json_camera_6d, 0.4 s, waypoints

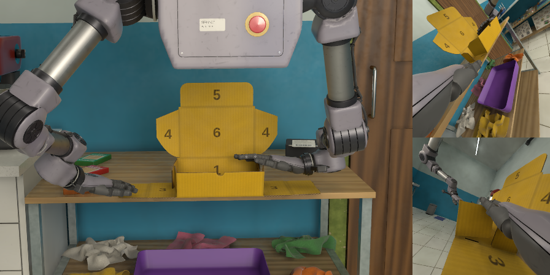R 155 138 1821, -67 74 -3, -74 -67 6, 30, tips 58 103 74, 30 143 97, 5 154 102, -20 144 98, -44 123 85. L -269 201 1698, 13 88 46, -68 41 -60, 30, tips 55 -104 74, 30 -143 97, 5 -154 102, -20 -142 101, -44 -123 85. Base. Camera 1309, -1 -98 -18
{"right": {"position": [0.155, 0.138, 1.821], "rotation": [-0.025, -0.062, -0.998, -0.743, -0.667, 0.059], "gripper": 0.030, "thumb": [0.058, 0.103, 0.074], "index": [0.030, 0.143, 0.097], "middle": [0.005, 0.154, 0.102], "ring": [-0.020, 0.144, 0.098], "little": [-0.044, 0.123, 0.085]}, "left": {"position": [-0.269, 0.201, 1.698], "rotation": [0.718, 0.233, -0.656, -0.684, 0.411, -0.602], "gripper": 0.030, "thumb": [0.055, -0.104, 0.074], "index": [0.030, -0.143, 0.097], "middle": [0.005, -0.154, 0.102], "ring": [-0.020, -0.142, 0.101], "little": [-0.044, -0.123, 0.085]}, "base": [0.000, 0.000, 0.000]}

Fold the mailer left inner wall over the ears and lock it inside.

{"right": {"position": [0.155, 0.145, 1.817], "rotation": [-0.029, -0.074, -0.997, -0.745, -0.663, 0.071], "gripper": 0.031, "thumb": [0.059, 0.102, 0.074], "index": [0.031, 0.143, 0.097], "middle": [0.005, 0.154, 0.102], "ring": [-0.019, 0.144, 0.098], "little": [-0.043, 0.119, 0.089]}, "left": {"position": [-0.267, 0.232, 1.658], "rotation": [0.748, 0.245, -0.617, -0.635, 0.534, -0.558], "gripper": 0.029, "thumb": [0.055, -0.104, 0.074], "index": [0.030, -0.143, 0.098], "middle": [0.005, -0.153, 0.102], "ring": [-0.020, -0.145, 0.098], "little": [-0.044, -0.124, 0.084]}, "base": [0.000, 0.000, 0.000]}
